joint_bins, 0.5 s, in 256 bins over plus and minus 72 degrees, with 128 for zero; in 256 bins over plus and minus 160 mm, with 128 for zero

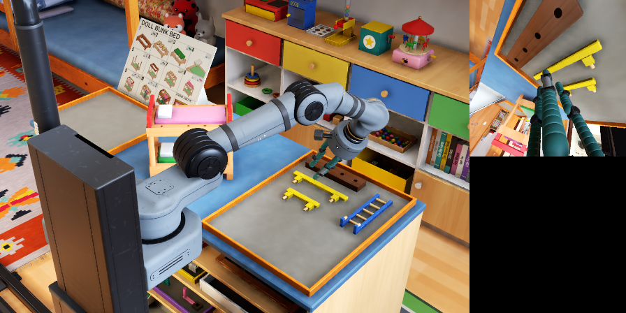R joints 0 21 68 52 4 88 -59, 686 -24 70, 0 52 -86, 0 -86 -52, 36. Torso joints 735. Base. Camera -575 -858 1106, 61 57 -55, 69 -73 1

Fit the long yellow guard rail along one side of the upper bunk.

133 123 134 119 127 134 128 71 128 128 128 128
